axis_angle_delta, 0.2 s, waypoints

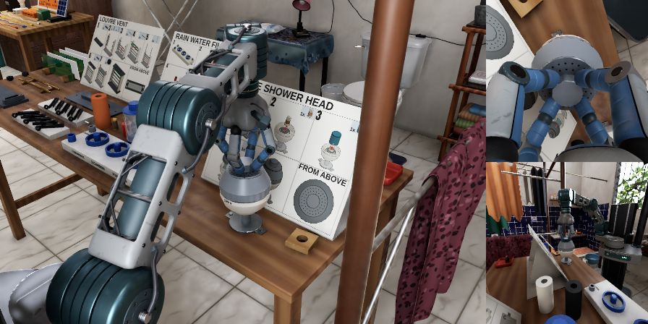R 447 -239 953, 0 0 -100, 18 98 1, 32, tips 0 -25 156, 26 0 157, 0 26 157, -25 0 157. Base. Camera -381 -410 1446, 84 18 -51, 20 -98 -2

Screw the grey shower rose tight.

position: 0.0 0.1 0.2; rotation: -0.01 0.01 -1.00 27.6; gripper: 1.8; thumb: 0.0 2.9 -1.7; index: -4.1 0.0 -2.8; middle: 0.0 -4.2 -2.9; ring: 4.1 0.0 -2.8
